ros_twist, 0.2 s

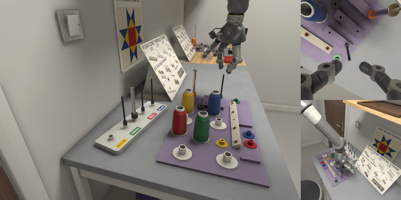R 489 -328 176, 6 -8 -100, 59 -80 10, 31, tips 0 -28 175, 30 124 157, 0 26 178, -30 124 157. Base. Camera 511 503 404, 33 -83 -44, -94 -35 -4

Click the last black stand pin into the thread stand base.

twist: {linear: {x: 0.002, y: 0.003, z: -0.052}, angular: {x: 0.00, y: 0.00, z: 0.00}}
gripper: {position: 0.023}
thumb: {thumb_x: 0.000, thumb_y: 0.000, thumb_z: 0.000}
index: {index_x: 0.000, index_y: 0.000, index_z: 0.000}
middle: {middle_x: 0.000, middle_y: 0.000, middle_z: 0.000}
ring: {ring_x: 0.000, ring_y: 0.000, ring_z: 0.000}
cmd_vel: {linear: {x: 0.000, y: 0.000}, angular: {z: 0.00}}
